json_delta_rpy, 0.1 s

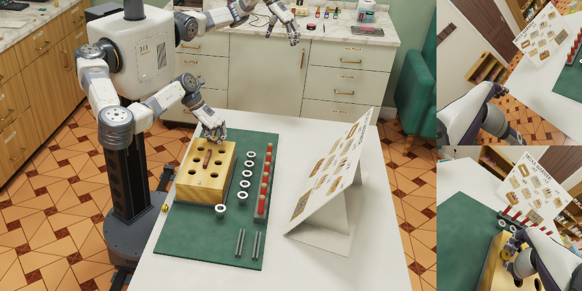R 429 -22 964, 0 1 -100, 97 26 0, 14, tips 10 33 123, 24 65 125, 6 60 123, -10 43 56, -22 42 51. L 404 423 1194, 0 0 -100, -100 0 0, 96, tips 15 12 123, 21 -106 124, 4 -106 125, -13 -107 122, -28 -104 102. Base. Camera 1189 -980 1810, -50 64 -58, 78 62 2

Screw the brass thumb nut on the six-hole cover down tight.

{"right": {"position": {"x": -0.2, "y": -0.4, "z": -0.1}, "rotation": {"roll": 0.0, "pitch": 0.0, "yaw": -7.8}, "grip": 0.00}}
